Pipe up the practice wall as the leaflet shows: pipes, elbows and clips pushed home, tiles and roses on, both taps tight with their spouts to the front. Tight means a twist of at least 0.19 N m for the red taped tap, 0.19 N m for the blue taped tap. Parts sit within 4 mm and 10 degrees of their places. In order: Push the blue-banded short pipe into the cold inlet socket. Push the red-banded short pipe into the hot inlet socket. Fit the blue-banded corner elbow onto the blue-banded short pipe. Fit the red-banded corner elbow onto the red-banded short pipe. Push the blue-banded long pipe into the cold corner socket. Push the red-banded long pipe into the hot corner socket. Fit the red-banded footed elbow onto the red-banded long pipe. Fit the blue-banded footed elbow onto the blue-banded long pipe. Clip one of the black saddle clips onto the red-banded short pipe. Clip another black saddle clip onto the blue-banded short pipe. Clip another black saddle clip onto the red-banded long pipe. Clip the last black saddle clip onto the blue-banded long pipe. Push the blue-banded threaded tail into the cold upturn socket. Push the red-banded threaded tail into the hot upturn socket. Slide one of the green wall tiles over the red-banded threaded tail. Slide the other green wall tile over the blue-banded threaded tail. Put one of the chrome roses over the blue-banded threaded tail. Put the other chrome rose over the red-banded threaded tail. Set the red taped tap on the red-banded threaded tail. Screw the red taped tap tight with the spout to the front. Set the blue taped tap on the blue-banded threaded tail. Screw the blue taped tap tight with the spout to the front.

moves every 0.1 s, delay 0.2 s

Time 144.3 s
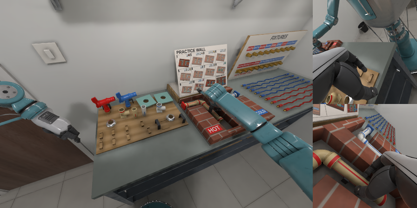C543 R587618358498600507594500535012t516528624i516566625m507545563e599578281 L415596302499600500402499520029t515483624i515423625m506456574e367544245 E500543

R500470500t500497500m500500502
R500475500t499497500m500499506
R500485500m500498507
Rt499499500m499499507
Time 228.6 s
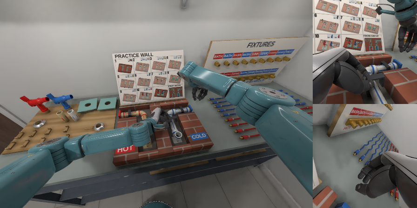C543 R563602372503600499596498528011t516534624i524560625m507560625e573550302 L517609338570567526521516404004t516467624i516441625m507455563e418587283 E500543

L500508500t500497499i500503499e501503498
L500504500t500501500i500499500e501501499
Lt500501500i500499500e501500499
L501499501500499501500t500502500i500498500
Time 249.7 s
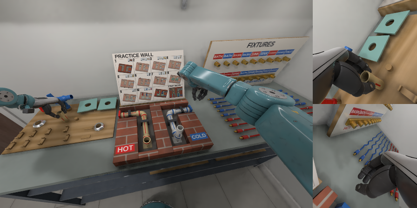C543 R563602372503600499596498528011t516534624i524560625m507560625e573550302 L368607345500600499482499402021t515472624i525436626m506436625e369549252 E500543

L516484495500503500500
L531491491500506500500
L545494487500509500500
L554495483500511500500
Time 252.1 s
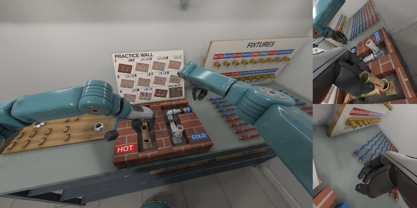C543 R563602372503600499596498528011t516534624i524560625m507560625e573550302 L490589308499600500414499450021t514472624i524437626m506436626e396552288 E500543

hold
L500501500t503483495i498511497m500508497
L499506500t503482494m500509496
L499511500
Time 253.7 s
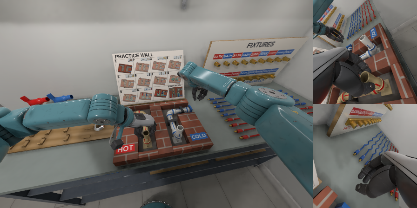C543 R563602372503600499596498528011t516534624i524560625m507560625e573550302 L490599308500600501414500450021t515472624i524437626m506436625e397557287 E500543

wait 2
L500499500t501490497i499506498m500504498
L500501500t500499500i500501500m500501500
L500501500t500501500i500499500m500499500
L500499500t500501500i500498500m500498500
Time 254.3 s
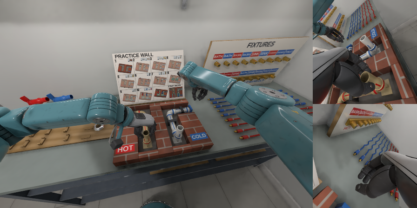C543 R563602372503600499596498528011t516534624i524560625m507560625e573550302 L490598308500600501414500450021t515472624i524437626m506436625e397557287 E500543

L500491500t500501500i500498500m500497500
L500482500t500502500i500497500m500497500
L500479499t500508500i500491500m500493500
L500482499t500506500i500492500
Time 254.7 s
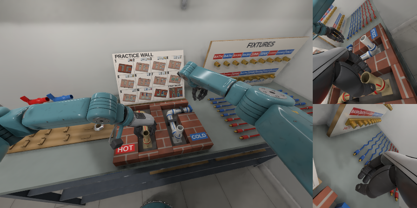C543 R563602372503600499596498528011t516534624i524560625m507560625e573550302 L490597308500600501414500450026t515475625i524434626m506433626e397557287 E500543

L500490500t500503500i500495499
Li500499499
hold
hold
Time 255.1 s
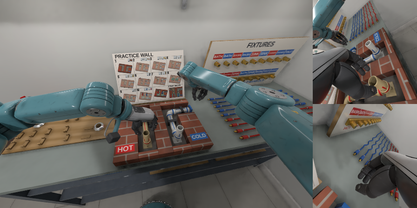C543 R563602372503600499596498528011t516534624i524560625m507560625e573550302 L490590308500600501414500450039t514480625i524426626m506427626e397553288 E500543

hold
Lt500506501i500491500m500496500
Lt499524500i500472497m500483499
Lt499539494i498459490m499464494
Lt501543485i497456482m498457487
Lt501532483m498464485
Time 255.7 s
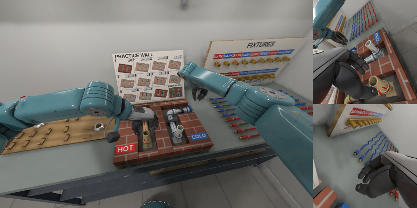C543 R563602372503600499596498528011t516534624i524560625m507560625e573550302 L490590308500600501414500450056t514489626i524415625m506420626e397553288 E500543

Lt500517487
Lt500507493m500490494
Lt501503497
L498500502t501498503i500502503m500502503
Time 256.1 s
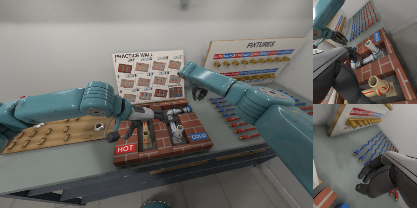C543 R563602372503600499596498528011t516534624i524560625m507560625e573550302 L490590308500600501414500450096t515533609i521372608m504374611e397553288 E500543

L489498511500495500500t500491508i500508507m500509508
L477496522500489500500t500488509i500513510m500513510e486491491
L465495534500483500500t500491507i500506504m500503502
L458494541500480500500t500496502i500504502m500501499
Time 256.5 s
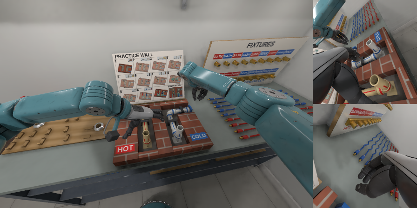C543 R563602372503600499596498528011t516534624i524560625m507560625e573550302 L488590310500600501415500447096t515532611i521373611m504374613e396553288 E500543

L456493544500478500500t500506496i500502502m500503502
L455493544500478500500t500503498i500504503
L455493544501478500500t500499500
L455493544501478500500
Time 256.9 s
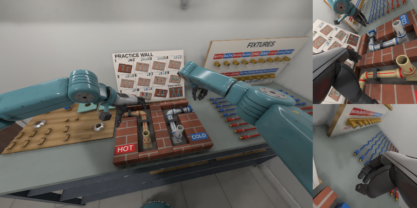C543 R563602372503600499596498528011t516534624i524560625m507560625e573550302 L471587326500600500433500426096t515525616i521382616m504380617e388549282 E500543

L456493544501478500500t500496502
L456493544501478500500t500493503i500505502m500503501
L455493544501478500500t500485506i500511504m500507502
L457494543501479500500t500501500i500499499m499500500e505493506
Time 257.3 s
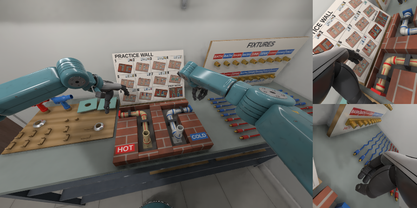C543 R563602372503600499596498528011t516534624i524560625m507560625e573550302 L452584345500600500460500408096t515524616i521385619m504384620e385548279 E500543

L462500538501482500500t501505498i500495498m500497499
L468509532501484500500t500507498
L475525526501487501500t500503499
L478539522501489501500
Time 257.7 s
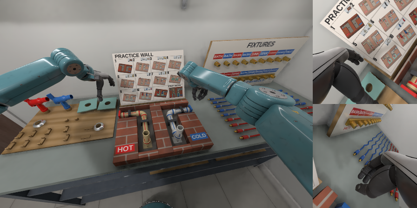C543 R563602372503600499596498528011t516534624i524560625m507560625e573550302 L434582363501600501489501401096t515519619i521387619m504385620e387546281 E500543

L480548521501490500500
L480550521501490500500
L484542517501491501500
L489530512501494501500
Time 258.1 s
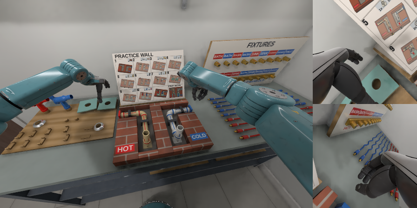C543 R563602372503600499596498528011t516534624i524560625m507560625e573550302 L423596373501600501507501400096t515522618i521385619m504384620e390551283 E500543

L495516506
L499506502500499500500
hold
hold
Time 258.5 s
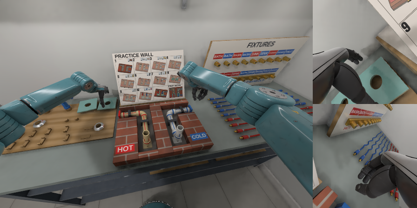C543 R563602372503600499596498528011t516534624i524560625m507560625e573550302 L418609378500600502517502401096t515522618i521385619m504384620e395557286 E500543

hold
hold
L501510501e501501500
L501521501501500500500e503505501
L501524501
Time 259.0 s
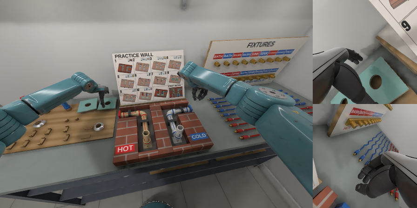C543 R563602372503600499596498528011t516534624i524560625m507560625e573550302 L418609379500600502517502401096t515522618i521385619m504384620e395557286 E500543

L501521500
L501512500
hold
hold
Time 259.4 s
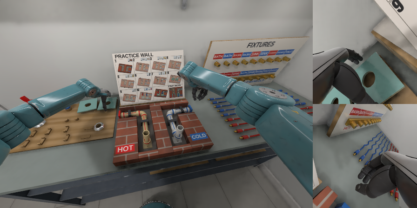C543 R563602372503600499596498528011t516534624i524560625m507560625e573550302 L418618379500600502517502401096t515522618i521385619m504384620e396560286 E500543

Lt500497502i500502502m500503502
Lt500495503i500504503m500505503
Li500506503m500505503
Lt500493503i500507504m500505503
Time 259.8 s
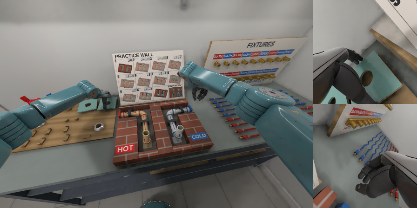C543 R563602372503600499596498528011t516534624i524560625m507560625e573550302 L418619379500600502517502401096t515521619i521386620m504386621e397560286 E500543

Lt500494503i500506503m500505503
Li500500499m500505502
Lt500501499i500500499m500505501
Lt500494502i500505502m500501500
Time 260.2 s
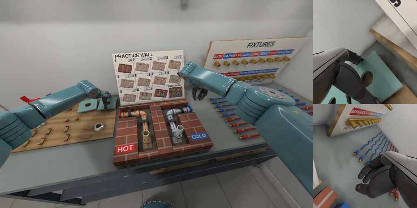C543 R563602372503600499596498528011t516534624i524560625m507560625e573550302 L418619379500600503517503402096t515516622i521391623m504391625e397560286 E500543

Lt500490503i500508504m500502500
L500501500t500487504i500509504m500503501
Lm500504501
hold
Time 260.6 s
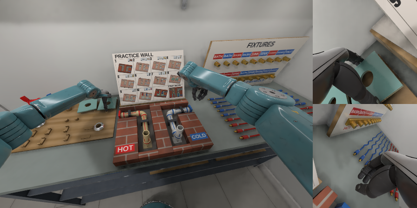C543 R563602372503600499596498528011t516534624i524560625m507560625e573550302 L418619379500600503517503402096t515515622i521391623m504392624e397560286 E500543

hold
Lm500503500
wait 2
L499498500
L500494500
L500487500
L500480500
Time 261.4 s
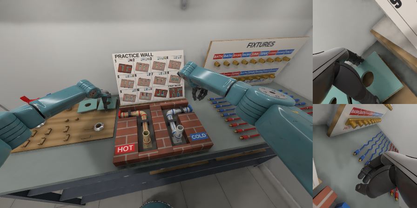C543 R563602372503600499596498528011t516534624i524560625m507560625e573550302 L418618379500600502517502402096t515515622i521392623m504392625e396560286 E500543

L500467500
L500456500i499507502
L500449500
L500449500
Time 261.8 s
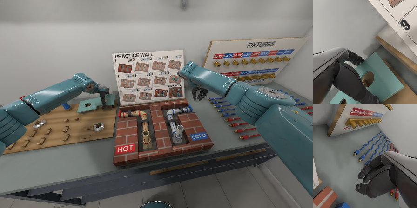C543 R563602372503600499596498528011t516534624i524560625m507560625e573550302 L418608379500600503517503402096t515515622i521392623m504392625e395557286 E500543

L502448499e499476504
L504450498t500489502i500505501m500507501e500476503
L508452495i500503501e502479504
L514456492t500500499i501496498e503481503
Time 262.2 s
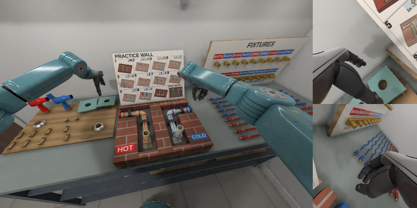C543 R563602372503600499596498528011t516534624i524560625m507560625e573550302 L419586379500600503517503402089t515504625i520403627m504396625e393548287 E500543

L522469487t500502499m500504500e502486502
L529484483t500502499m500504500e501493501
L536498479t500499499i500496498m500504500e501500501
L541506477t500498499i500496498m500504499e503503502
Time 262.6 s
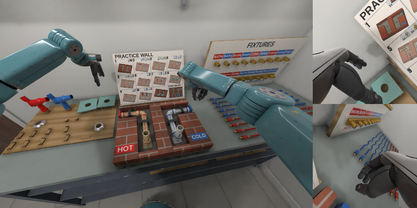C543 R563602372503600499596498528011t516534624i524560625m507560625e573550302 L426570374500600503517503402082t516501625i521405627m504403626e394540288 E500543

L543510475500500500500t500497500i500496498m500504500
L543510474t499495500i500491498m500505500
L543511474t499495500m500505500
L543511475t500496500m500505500
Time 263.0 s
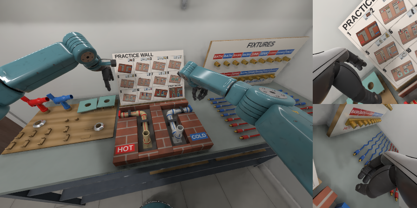C543 R563602372503600499596498528011t516534624i524560625m507560625e573550302 L443572364500600503517503402077t516498624i521405627m504408625e395541289 E500543

L544510475t500496500m500505500
L544510475t500496500m500505500e520501512
L543510475t500496500m500505500
L543510475t500496500m500505500
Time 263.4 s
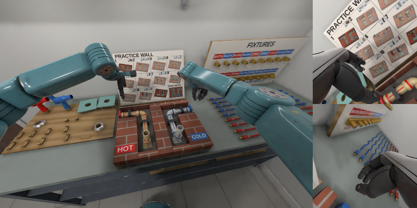C543 R563602372503600499596498528011t516534624i524560625m507560625e573550302 L462577353500600503517503402072t515493624i521398626m504414625e401543292 E500543

L543510474t500496500m500505500
L543510474m500505500
L543510475t500497500m500505500
L544510475t500497500m500505500e537502510
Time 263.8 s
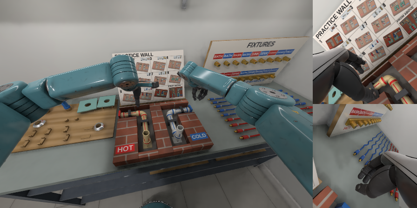C543 R563602372503600499596498528011t516534624i524560625m507560625e573550302 L480581342500600503517503402064t515488624i521398625m505420625e412545298 E500543

L544510474t500497500m500505500e538490509
L544509474t500497500m500505500e538479507
L543509474t500497500m500505500e541476504
L543510475m500505500e544486501
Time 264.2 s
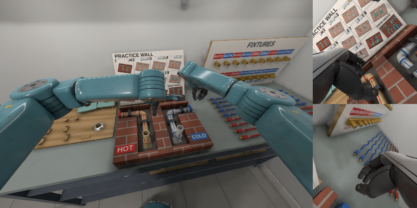C543 R563602372503600499596498528011t516534624i524560625m507560625e573550302 L499585331499600503517503402057t515485624i521398625m505427625e428545302 E500543

L543510475t500497500m500505500e543494499
L542510475m500505500e543499496
L536508479t500497500m500505500
L527506483t500497500m499505500
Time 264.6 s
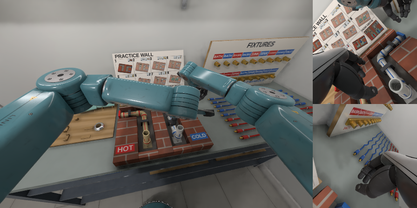C543 R563602372503600499596498528011t516534624i524560625m507560625e573550302 L517589321499600503517503402051t515482624i521398625m505433625e447538303 E500543

L515503491m499505500
L505501497t500497500m500505500
Lt500497500m500505500
Lt500497500m500505500
